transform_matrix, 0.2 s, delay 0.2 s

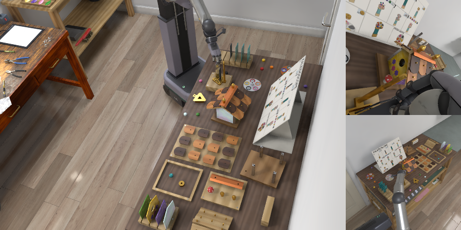R 674 -296 172, 4 -2 -100, 90 -44 4, 0, tips 13 34 105, 20 45 105, 5 44 105, -9 34 48. Base. Camera 1777 -1261 1527, -56 31 -77, 62 77 -13
matrix: 0.441 0.897 0.036 0.674 0.897 -0.441 -0.020 -0.296 -0.001 0.041 -0.999 0.172; gripper: 0.000; thumb: 0.013 0.034 0.105; index: 0.020 0.045 0.105; middle: 0.005 0.044 0.105; ring: -0.009 0.034 0.048
base: 0.000 0.000 0.000

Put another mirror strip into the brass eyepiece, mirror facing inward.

matrix: 0.458 0.888 0.035 0.675 0.889 -0.458 -0.020 -0.296 -0.001 0.040 -0.999 0.167; thumb: 0.014 0.045 0.101; index: 0.019 0.039 0.103; middle: 0.005 0.038 0.102
